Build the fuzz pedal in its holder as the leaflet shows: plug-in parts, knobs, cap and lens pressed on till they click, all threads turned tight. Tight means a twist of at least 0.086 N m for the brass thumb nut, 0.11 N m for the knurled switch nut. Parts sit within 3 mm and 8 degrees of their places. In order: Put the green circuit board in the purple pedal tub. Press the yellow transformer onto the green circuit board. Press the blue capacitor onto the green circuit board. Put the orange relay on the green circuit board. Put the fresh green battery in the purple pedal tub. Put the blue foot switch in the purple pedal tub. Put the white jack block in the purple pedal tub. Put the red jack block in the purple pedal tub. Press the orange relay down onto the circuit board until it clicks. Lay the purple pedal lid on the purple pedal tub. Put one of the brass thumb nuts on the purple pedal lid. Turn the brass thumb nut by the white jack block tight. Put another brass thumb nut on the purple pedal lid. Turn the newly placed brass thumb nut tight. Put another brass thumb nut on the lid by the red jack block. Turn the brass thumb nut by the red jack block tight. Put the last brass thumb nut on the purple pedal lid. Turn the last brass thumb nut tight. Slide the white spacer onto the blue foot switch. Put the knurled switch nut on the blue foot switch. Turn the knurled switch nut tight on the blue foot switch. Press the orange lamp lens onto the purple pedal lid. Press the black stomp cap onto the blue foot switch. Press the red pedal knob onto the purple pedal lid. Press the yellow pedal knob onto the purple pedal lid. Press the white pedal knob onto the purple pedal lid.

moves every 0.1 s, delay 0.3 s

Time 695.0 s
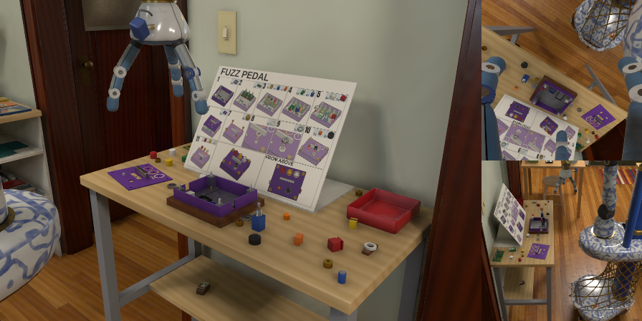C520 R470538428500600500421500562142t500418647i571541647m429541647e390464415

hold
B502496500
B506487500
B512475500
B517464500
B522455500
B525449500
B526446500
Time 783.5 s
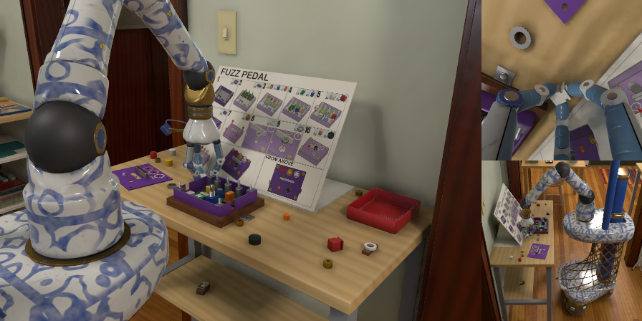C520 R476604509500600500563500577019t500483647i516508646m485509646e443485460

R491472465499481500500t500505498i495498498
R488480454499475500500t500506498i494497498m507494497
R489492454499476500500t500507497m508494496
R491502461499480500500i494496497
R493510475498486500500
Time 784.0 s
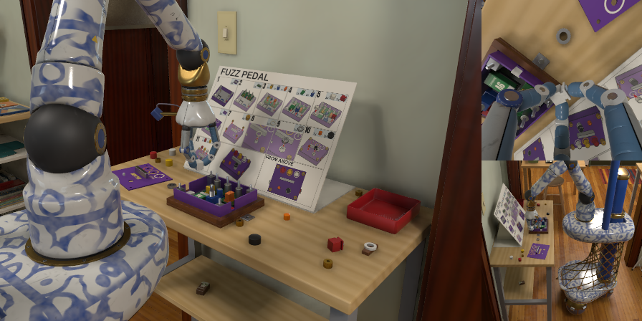C520 R473590498500600501545499589019t500483647i515509646m485509646e441475447

R496512487499493500500
R499508495499497500500
hold
hold
R500500500
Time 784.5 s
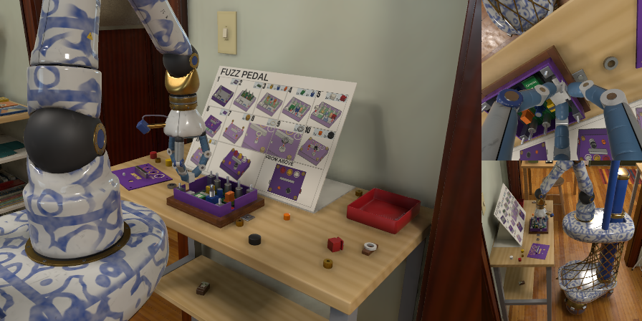C520 R470593483501600500520500598018t500484647i515508646m485509647e441470435

hold
R500502500499500500500
R500504500
R500506501499500499500
R500506500
R500506500
R500505500
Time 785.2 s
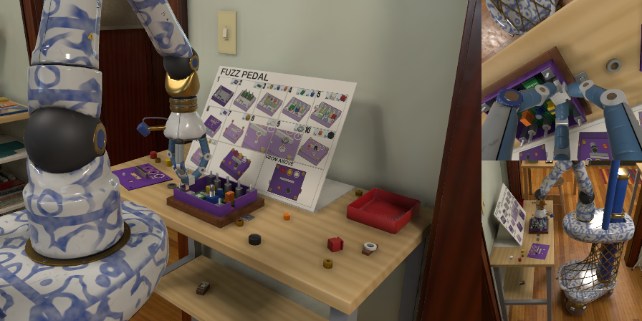C520 R470594483501600499519501598018t500484647i515508646m485509647e442471438

hold
hold
Ri494497498m508493496
hold
Rt500505498i495498498m506495497
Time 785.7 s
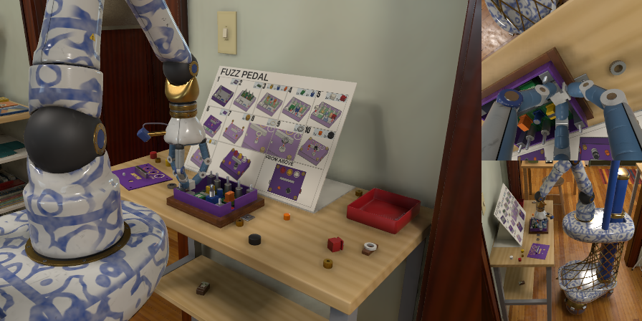C520 R470597483502600498519502598018t500484647i515508646m485509647e442471439

Rt500502499i498499499m502498499
Rt500499500i501500500m500501500
Rt500499500m499501500
Rt500498500i502501500m499501500
Rt500497500i502501500m498501500
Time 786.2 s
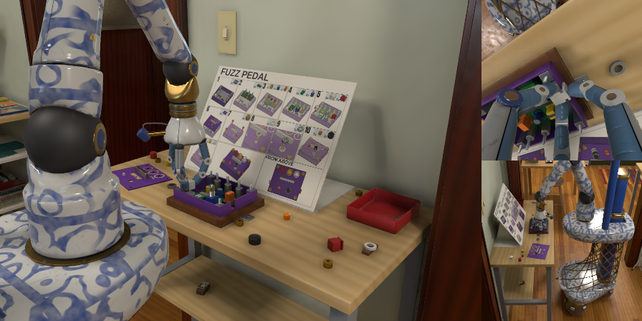C520 R470597483502600498519502598019t500483647i515509646m484509647e442471439

hold
Rt500497500i500500499
hold
Rt500497501
Rt500497501
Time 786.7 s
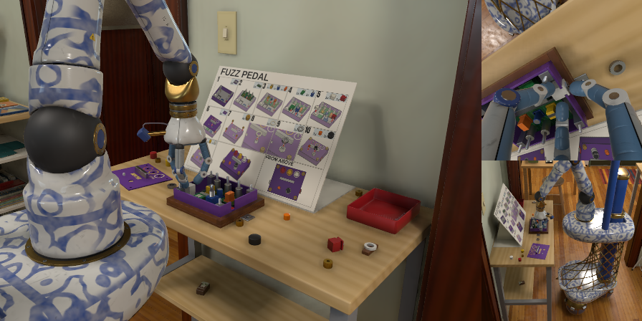C520 R470597483502600498519502598024t500481646i518510646m482511647e442471439

Rt500496501
hold
Rt500496502
R500497499
R500494499t500496502
R500491500
R500490500t500499500i501500501
R500494500t500501499
Ri501501501
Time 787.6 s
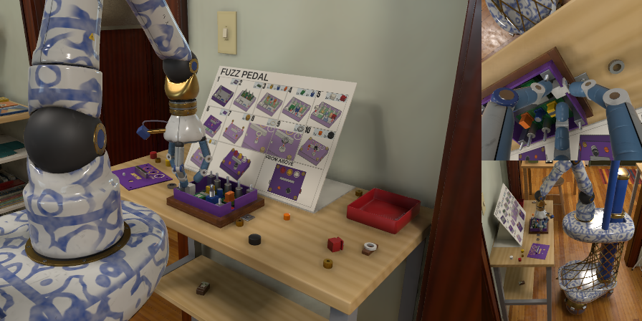C520 R470594483502600498519501598027t500477648i517510645m482511647e441470437

hold
Rt500501500
R501498499
R504492498i501500500
R509486494
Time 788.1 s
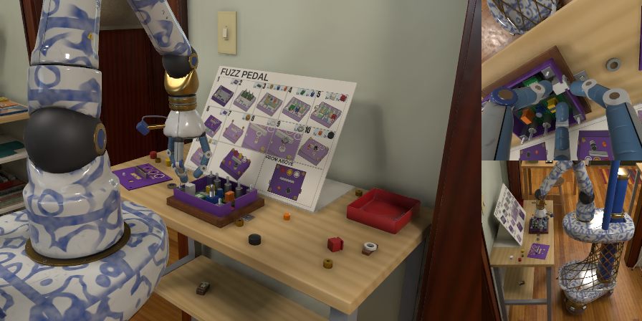C520 R470593483502600498519502598027t500478647i518511646m482511647e441470436

R521483484
R534484475
R543487468500499501500
R549491464
R551494463500499500500
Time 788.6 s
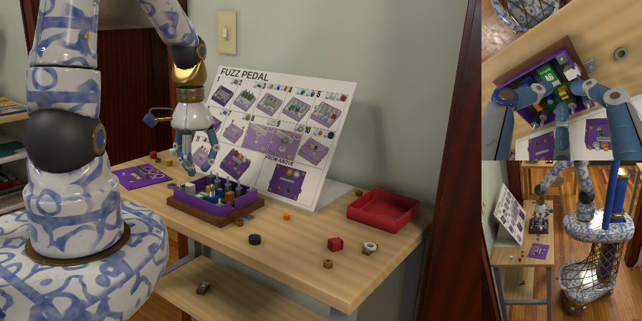C520 R479586477501600499519501598027t500479647i519511646m482511647e443468429

R552497462
R552500461e517505507
R552502462500499499500e521507510
R552504463e526510511
R552506462500499500500
